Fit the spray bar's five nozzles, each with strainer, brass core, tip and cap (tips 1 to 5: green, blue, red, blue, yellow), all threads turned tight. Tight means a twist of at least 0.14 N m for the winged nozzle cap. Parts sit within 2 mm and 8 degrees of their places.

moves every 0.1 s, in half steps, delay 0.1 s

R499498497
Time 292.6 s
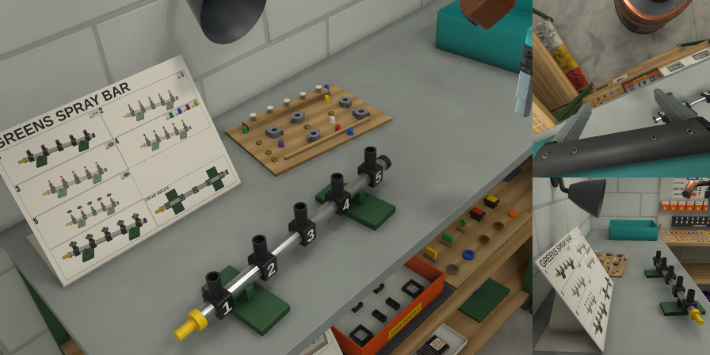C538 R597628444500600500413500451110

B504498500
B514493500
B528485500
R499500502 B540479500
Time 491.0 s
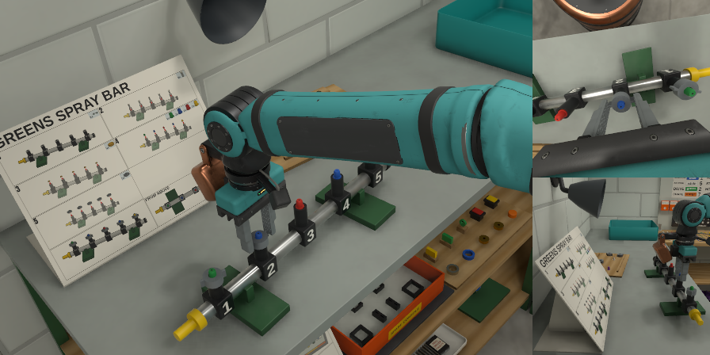C538 R478670423500600500425500434043

R501498498500642500500
R503498499500642500500
R502498499500642500500
R502498500500642498500
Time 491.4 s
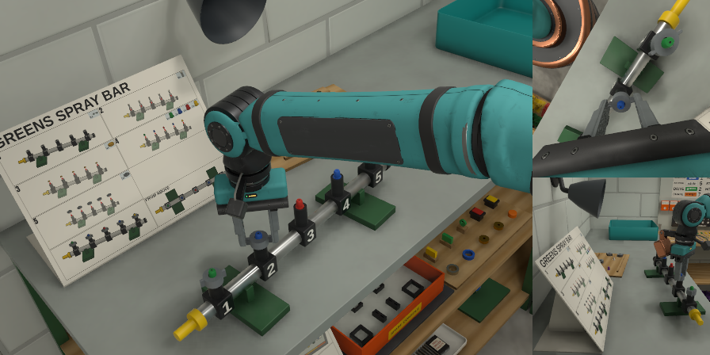C538 R478670423500600500400500506043

R502498500500642498500
R502498499499642498500
R502498499502636499500
R501498499501600499500
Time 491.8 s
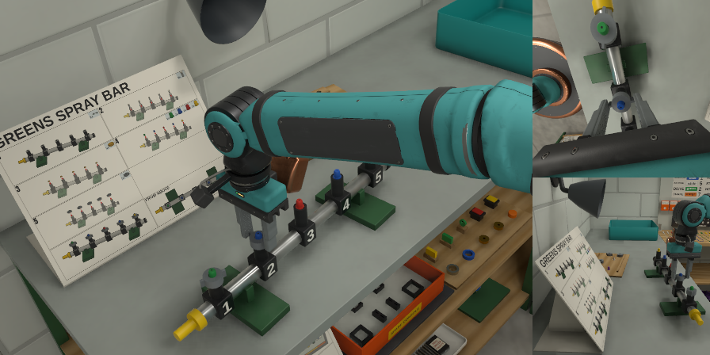C538 R478670423500600500433500574043

hold
hold
R500498500500508500500
hold
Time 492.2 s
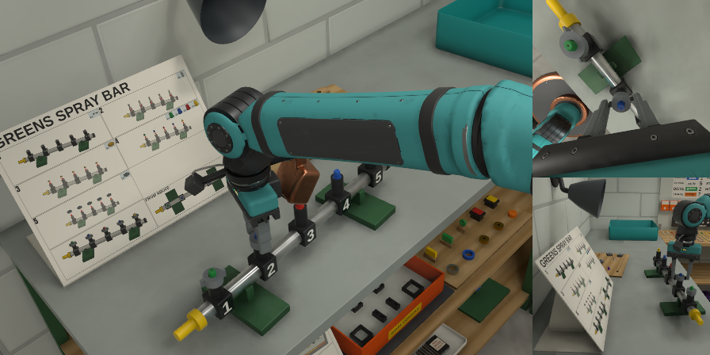C538 R478671423500600500461500592043

hold
hold
R501498498
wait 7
R501498498500500500512
hold
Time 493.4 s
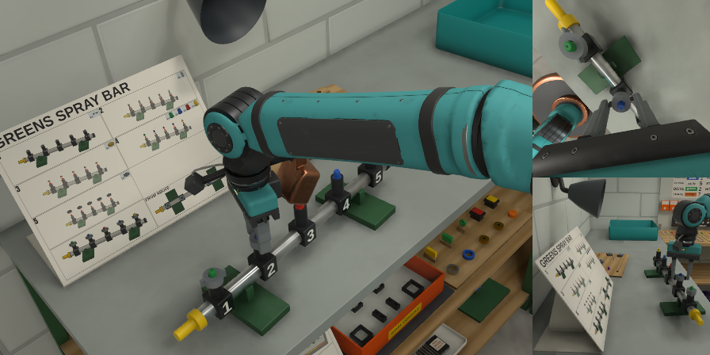C538 R478671423500600500462500593043

hold
R503498499500472500500
R502498501500430500500
R502498501500392500500
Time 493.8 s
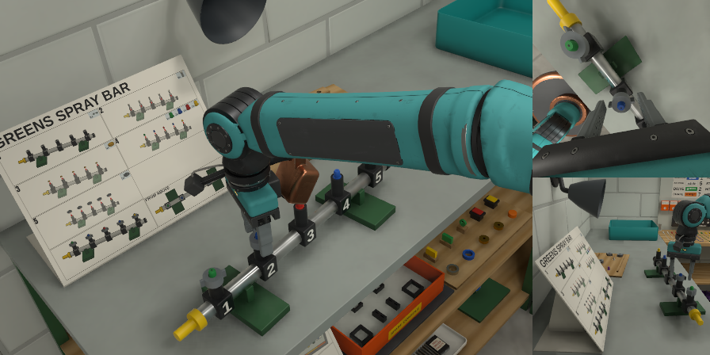C538 R478671423500600500456500590055

R500498500499370502500
R501498498499362502500
R502498499500358500500
R502498499500358500500
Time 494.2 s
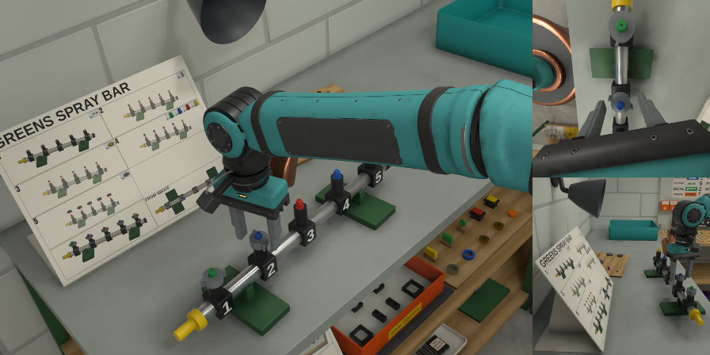C538 R478671423500600500409500541055

R502498499500358500500
R502496498500358500500
R502496498500358502500
R502496499499356502500
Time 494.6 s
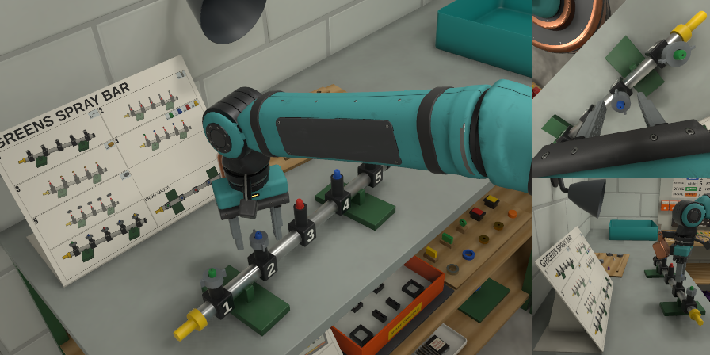C538 R478671423501600500406501465055

R503498499499356502500
R501498498500358500500
R502498499500358500500
R502498499500358500500
